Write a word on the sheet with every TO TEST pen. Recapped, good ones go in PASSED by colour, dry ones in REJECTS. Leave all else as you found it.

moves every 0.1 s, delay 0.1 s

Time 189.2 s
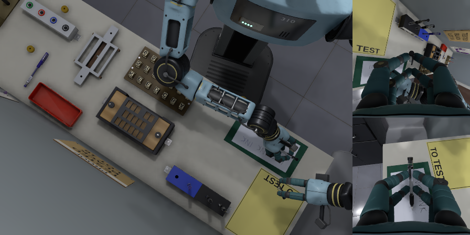C584 R587781250553573456436500424003t518490630i519509630m481510630r481491630e492742314 L574742224433574506428433516003t518510631i519490630m481497630r481506630e649735278

R495499510 Li498534476
R496496508 Li498534476
R498493505 Li498534476
R499493503i501467476m501467477r501532478 Li498534477
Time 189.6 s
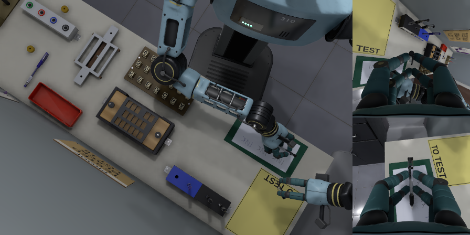C584 R586781252553573456435500424003t518490630i519509630m481510630r481490630e491742315 L574742224433574506428433516003t518510631i519490630m481497630r481506630e649735278

Ri501467476m501467477r501532478 Li498534477
Ri501467476m501467477r501532478 Li498534477
Ri501467476m501467477r501532478 Li498534476
Ri501467476m501467477r501532478 Li498534476
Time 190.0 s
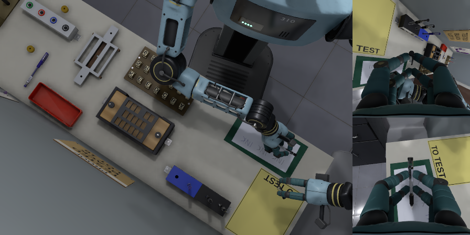C584 R586780253553573456435501424003t518490630i519509630m481510630r481490630e490742315 L574742224433574506428433516003t518510631i519490630m481497630r481506630e649735278

Ri501467476m501467477r501532478 Li498534476
R499495501i501467476m501467477r501532478 Li498534477
R499488501499498501500i501467476m501467477r501532478 Li498534477
R495483502494491504500i501467476m501467477r501532478 Li498534477
R489484503487479509500i501467476m501467477r501532478e482478489 Li498534477
R483488504480467514500i501467476m501467477r501532478e474471488 Li498534477
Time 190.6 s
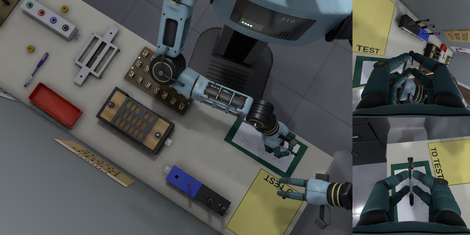C584 R586777253553573456438498422003t518490630i519509630m481510630r481490630e490741314 L574742224433574506428433516003t518510630i519490630m481497630r481506630e649735278

R479491505475458517500i501467476m501467477r501532478 Li498534477
R476493505472453519500i501467476m501467477r501532478 Li498534477
R475494506470451518500i501467476m501467477r501532478 Li498534477
R475495505468451517500i501467476m501467477r501532478 Li498534477
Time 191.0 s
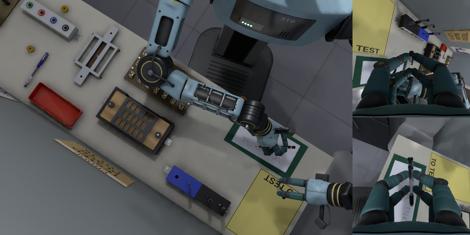C584 R580773254557572461478468408003t518490630i519509630m481510630r481490630e480731311 L574742224433574506428433516003t518510630i519490630m481497630r481506630e649735278

R475495505467451516500i501467476m501467478r501532479 Lt501477487i498534477
R475495505466451515500i501467476m501467478r501532479 Li498534477
R475495505466451515500i501467476m501467478r501532479 Li498534477
R475495506465451513500i501467476m501467477r501532478 Li498534477
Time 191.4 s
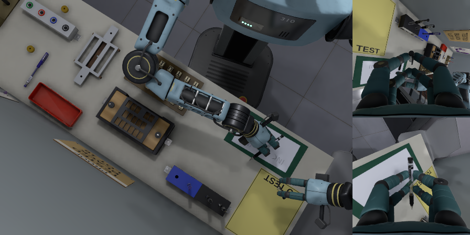C584 R572772256563571469535438430003t518490630i519509630m481510630r481490630e471721310 L574742224433574506428433516003t519510630i519490630m481497630r481506630e649735278

R475495506464452512500i501467476m501467477r501532479 Li498534477
R475495506463452511500i501467476m501467477r501532479 L498502506i498534477
R476495505462452510500i501467476m501467477r501532479 L495508515i498534477
R477495505463454508500i501467476m501467477r501532479 L492514525i498534477
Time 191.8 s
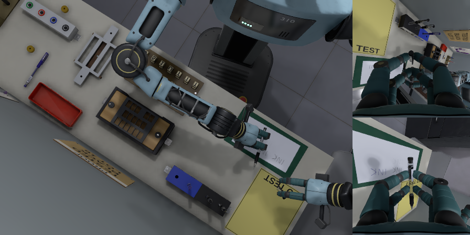C584 R564771258568570476569429488003t518490630i519509630m481510630r481490630e465716313 L574742224433574506428433516003t520510630i519490630m481497630r481506630e649735278

R479496505466458506500i501467476m501467477r501532479 L489519534i499534477
R485495502472467504500i501467476m501467477r501532478 L488520535i499534477
R492493497481479503500i501467476m501467478r501532479 L489518531t499478487i499534477
R498493495490489502500i501467476m501467477r501532479e502498497 L492513522i499534477
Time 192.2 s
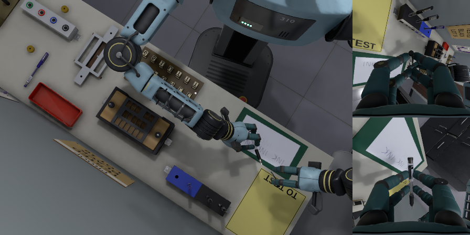C584 R557769259572568483566442548003t518490630i519509630m481510630r481490630e460718318 L571748233433574505428433516003t520510630i519490630m481497630r481506630e653738284

R500495495496495501500i501467476m501467477r501532479e503497496 L495507513
Ri501467476m501467477r501532479 L498503506
R500499500i501467476m501467478r501532479
Ri501467476m501467478r501532479
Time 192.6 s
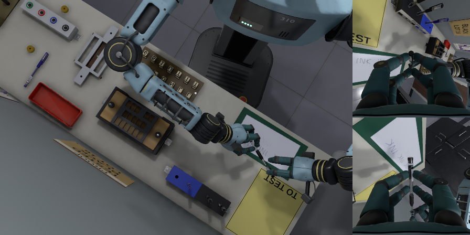C584 R557767257572568485562448559003t518490630i519509630m481510630r481490630e461718317 L569751239433574506428433516003t519509630i519490630m481497630r481506630e654740287

Ri501467476m501467477r501532478
Rt500523487i501464473m501465474r501535475 L499500502t500476486i499536473m500535471r500465473
Rt500525486i501462470m501463472r501537473 L498502506t500474484i499538470m500537468r500464470
Rt500525485i501462469m501462471r501537472 L496505510i499539470r500463470
Ri501462469m501462471r501537472 L495508514i499539470
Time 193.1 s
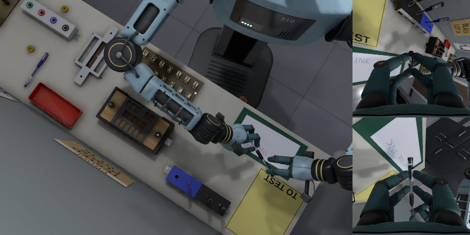C584 R557767257572568485562448559003t518490630i519509630m481509630r481491630e461718317 L568752239433574506428433516003t519509630i519490630m481497630r481506630e654740287

L494509515
L494509515
L494507514
L495507512
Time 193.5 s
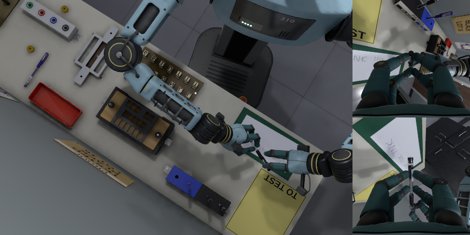C584 R557767258572568485562448559003t518490630i519509630m481509630r481491630e461718317 L567755244433574506428433516003t519509630i519490630m481497630r481506630e655742290

L495506511
L496506510
L496506511
hold
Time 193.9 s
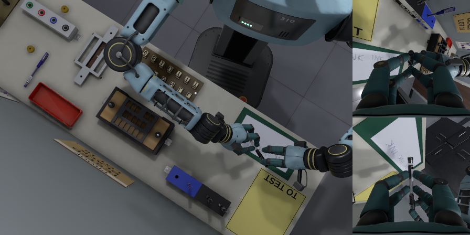C584 R557768258572568485562448559003t518490630i519509630m481509630r481491630e461718317 L566757246433574505428433516003t519509630i519490630m481497630r481506630e656742291

L497503507
L498500503
L500498499
L501496496
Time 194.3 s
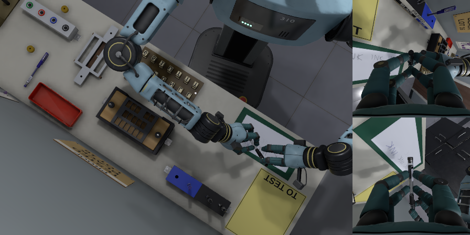C584 R557768258572568485562448559003t518490630i519509630m481510630r481491630e461718317 L565757247433574505427433516003t520509630i519490630m481497630r481506630e656743292

L502495495
hold
hold
hold
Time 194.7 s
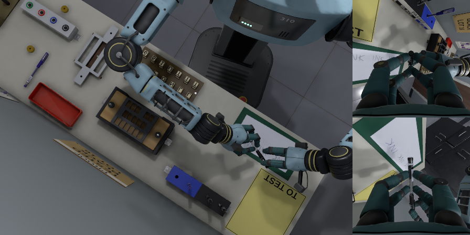C584 R557767257572568485562448559003t518490630i519509630m481509630r481491630e461718317 L566756245433574506428433516003t519509630i519490630m481497630r481506630e656742291

hold
Lt500486494i500522488m500522487r500479488
Lt501500500i500500499m500499500r500499500
Lt500502500i500498500m500498500r500502500
Lt500504500i500496500m500496500r500504500
Lt499506500i500495500m500490500r500508500
L500499501t499507500i500494500m500490500
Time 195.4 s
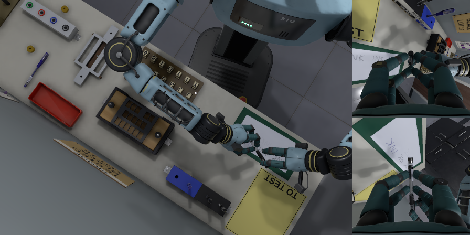C584 R557767258572568485562448559003t518490630i519509630m481509630r481491630e461718317 L566756245433574506428433516010t519513630i519486631m481493631r481509631e656742291

Lt500503500i500497500r500506500
Lt500501500m500495500
L503496501t500502500i500498500m500495500r500505500
L508490500
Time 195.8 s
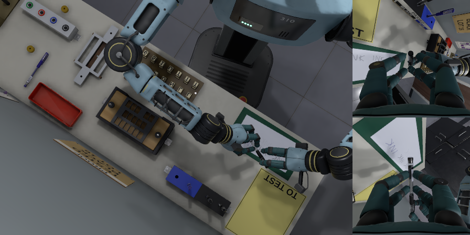C584 R557767258572568485562448559003t518490630i519509630m481509630r481491630e461718317 L566755245433574506428433516019t519517631i519482631m481483631r481517631e656742290

R495499502502502500500 L513485500m500497500
R486497504505505501500 L516481500
R470495507510510502500 L514484501
R452493510516516503500 L509489501
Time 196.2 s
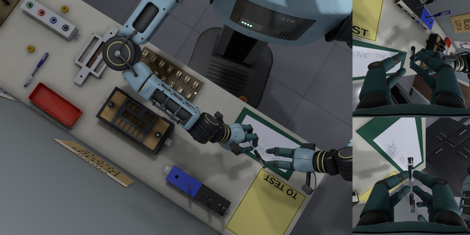C584 R554767258571569485564446555003t518490630i519509630m481509630r481491630e460717318 L570751244433574506428433516023t519519631i519480631m481480631r481520631e658740291

R437492513522521504500e469481528
R428491515525525504500e468478533
R425492516526527505500e470479536
R423492516526528505500e473480538
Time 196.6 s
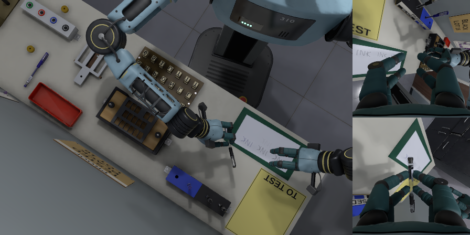C584 R531764263564576485577439519003t518490630i519509630m481509630r481491630e448710330 L572749244433574506428433516023t519519631i519480631m481480631r481520631e659739291

R423494516525529505500e477483538
R423494516524530506500e480484538
R423496516523531506500e484485535 Lt500501500
R423497516523532506500e487486533
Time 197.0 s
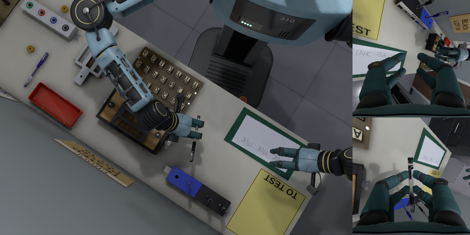C584 R508763268556582487579443480003t518490630i519509630m481509630r481491630e442706340 L572749245433574506428433516023t519519631i519480631m481480631r481520631e659739291

R423498516522532506500
R422499516521533507500
R422501516520533507500
R422502516518534507500
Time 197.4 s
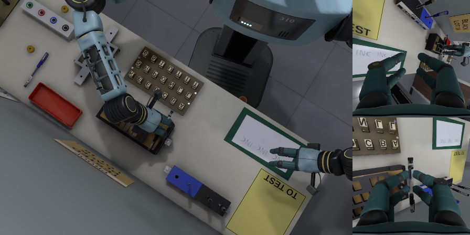C584 R483763273546588489568457440003t518490630i519509630m481509630r481491630e438702351 L572749245433574506428433516024t519520631i519480631m481480631r481520631e659739291

R422503516517535507500
R422504516517535508500
R423505516516535508500e498495510
R423506516515536508500e499495507
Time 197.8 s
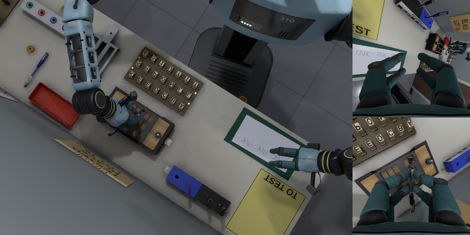C584 R457764278536593491540476412003t518490630i519509630m481509630r481491630e437701359 L572749245433574506428433516024t519520631i519480631m481480631r481520631e659739291

R423507516513536508500
R422508516512537508500
R422510516511537509500
R422511516510537509500
